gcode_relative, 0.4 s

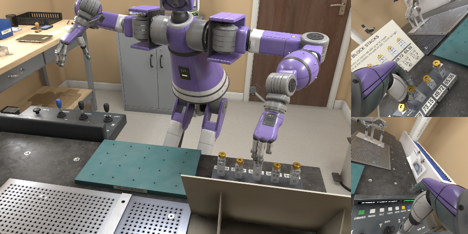R 350 -332 272, 0 0 -100, 95 -30 0, 96, tips 15 -12 123, 21 106 124, 4 106 125, -13 107 122. L 405 457 114, -1 0 -100, -100 -4 1, 13, tips 15 -32 124, 24 -61 125, 5 -60 125, -10 -41 57. Camera 1225 640 695, -76 -44 -48, -50 87 -1

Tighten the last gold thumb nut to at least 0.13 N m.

T1 G91 G1 X0.0 Y0.1 Z0.0
T2 G91 G1 X0.9 Y1.2 Z0.9 A-0.2 B0.2 C-36.7 S0.0
T2 M100 (ring) 0.0 -1.6 -1.4
